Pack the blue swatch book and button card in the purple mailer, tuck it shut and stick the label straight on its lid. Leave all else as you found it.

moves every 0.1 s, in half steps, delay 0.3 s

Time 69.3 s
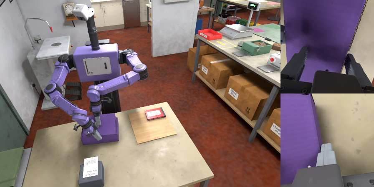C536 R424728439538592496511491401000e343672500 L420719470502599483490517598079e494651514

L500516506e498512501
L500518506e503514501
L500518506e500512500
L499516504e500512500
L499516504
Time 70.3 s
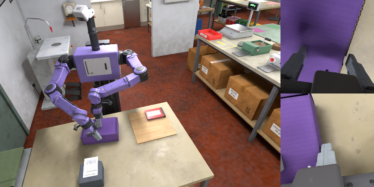C536 R424728439538592496511491401000e343673499 L420725472502599483490517598084e494655514

hold
hold
R483462472494500500500 L503472501
R468424445482502501500 L509438501
R464398423455504503500e460456493 L533410492499500504500e539456519
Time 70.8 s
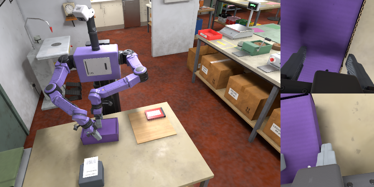C536 R424728439538592496511491401000e343673499 L420726472502598482490518598084e494655514

R473400427431506507540e446466500 L561408487496500508460e567466534
R484416428413508508540e440480504 L593422482490502509460e594482546
R490432428406510508525e448492508 L612434476489502512460e601490561
R490460428406510506500e461512510 L618442474489504512460e599498570
R491486430408508506500e476532512 L613448473489502512463e588502569
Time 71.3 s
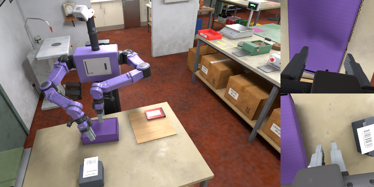C536 R419712427535589470509465407033e338667499 L426713471499598482489518598061e500649517

R494524435420506504500e498554513 L590458479490502509500
R502554439438504502500 L564470484494502506500
R506572452461502502500 L535484491
R508572464
R505550482
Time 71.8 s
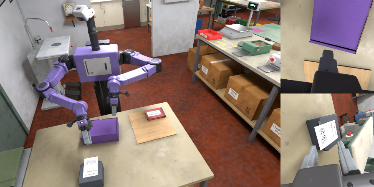C536 R416707411527553420507416446043e331670500 L449701465490596474490525596000e520648530

R502526493
L501500502
hold
hold
R505508482
